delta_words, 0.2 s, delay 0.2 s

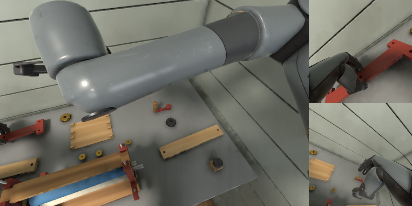R -120 289 280, 2 100 0, -2 0 100, 54, tips 17 12 123, 27 82 125, 6 82 124, -16 82 121. L -702 634 318, 0 100 1, 40 1 -92, 34, tips 17 -21 124, 26 -71 124, 6 -71 124, -15 -71 121. Base. Head 0 50. Camera 678, 0 77 64, 100 0 0

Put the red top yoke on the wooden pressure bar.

R right 1 tipaway 0t500500500i500500500m500500500r500500500 L up 24 close 15t505460484i498524492m500512496r500506499 B500500500
